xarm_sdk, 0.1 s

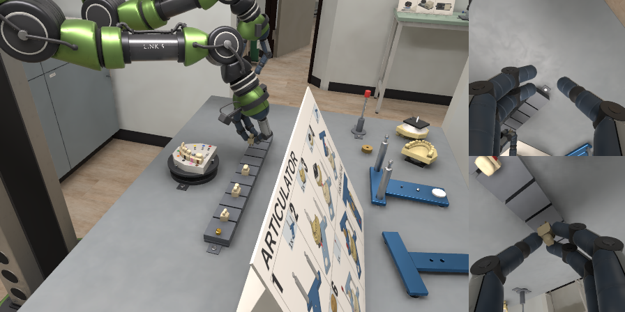R 615 96 80, 1 35 -94, -88 46 16, 6, tips 0 -14 145, 12 14 147, -12 6 146. L 547 327 164, 0 0 -100, 81 58 0, 23, tips 0 21 145, 12 -20 147, -12 -19 147. Base. Camera 773 -628 500, -23 81 -54, 96 28 2
right.set_servo_cartesian([614.9, 95.9, 80.3, 170.4, 18.0, -120.5])
right.set_gripper_position(43)
right.move_thumb(0.0, -13.6, 144.8)
right.move_index(11.5, 13.9, 146.6)
right.move_middle(-11.5, 5.9, 145.6)
left.set_servo_cartesian([547.2, 326.5, 164.0, -179.9, 0.2, 125.5])
left.set_gripper_position(155)
left.move_thumb(0.0, 20.5, 145.5)
left.move_index(11.5, -19.8, 146.6)
left.move_middle(-11.5, -19.3, 147.0)
base.move(0.0, 0.0, 0.0)

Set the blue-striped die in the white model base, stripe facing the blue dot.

right.set_servo_cartesian([601.0, 90.0, 99.5, 170.1, 17.5, -132.6])
right.set_gripper_position(0)
right.move_thumb(0.0, -10.5, 143.8)
right.move_index(11.5, 9.9, 145.6)
right.move_middle(-11.5, 4.9, 145.5)
left.set_servo_cartesian([547.3, 326.6, 163.9, -179.9, 0.2, 125.5])
left.set_gripper_position(154)
left.move_index(11.5, -19.5, 146.6)
left.move_middle(-11.5, -20.3, 147.0)
